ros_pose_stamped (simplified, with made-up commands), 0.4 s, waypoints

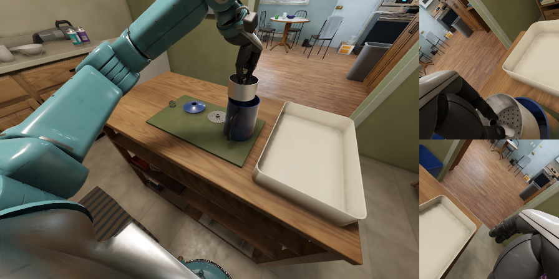R 493 -200 1213, 0 0 -100, 100 0 0, 96, tips 15 -12 123, 21 106 124, 4 106 125. L 604 160 1067, -1 0 -100, -94 34 1, 2, tips 16 -34 124, 16 -56 126, 7 -45 63. Camera 188 40 1246, 60 34 -72, 50 -87 0
right_pose: {position: {x: 0.4929, y: -0.1999, z: 1.2125}, orientation: {x: -0.707, y: -0.707, z: 0.000, w: 0.000}}
right_gripper: {position: 0.0960}
right_thumb: {thumb_x: 0.0150, thumb_y: -0.0120, thumb_z: 0.1231}
right_index: {index_x: 0.0212, index_y: 0.1056, index_z: 0.1243}
right_middle: {middle_x: 0.0040, middle_y: 0.1063, middle_z: 0.1253}
left_pose: {position: {x: 0.6038, y: 0.1603, z: 1.0670}, orientation: {x: 0.575, y: -0.818, z: -0.004, w: 0.002}}
left_gripper: {position: 0.0016}
left_thumb: {thumb_x: 0.0156, thumb_y: -0.0339, thumb_z: 0.1244}
left_index: {index_x: 0.0161, index_y: -0.0562, index_z: 0.1256}
left_middle: {middle_x: 0.0069, middle_y: -0.0447, middle_z: 0.0631}

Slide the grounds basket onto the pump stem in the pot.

right_pose: {position: {x: 0.4928, y: -0.1994, z: 1.2127}, orientation: {x: -0.707, y: -0.707, z: 0.000, w: 0.000}}
left_pose: {position: {x: 0.6082, y: 0.1510, z: 1.0662}, orientation: {x: 0.575, y: -0.818, z: -0.003, w: 0.002}}
left_gripper: {position: 0.0000}
left_thumb: {thumb_x: 0.0161, thumb_y: -0.0457, thumb_z: 0.1200}
left_index: {index_x: 0.0181, index_y: -0.0440, index_z: 0.1212}
left_middle: {middle_x: 0.0068, middle_y: -0.0448, middle_z: 0.0631}
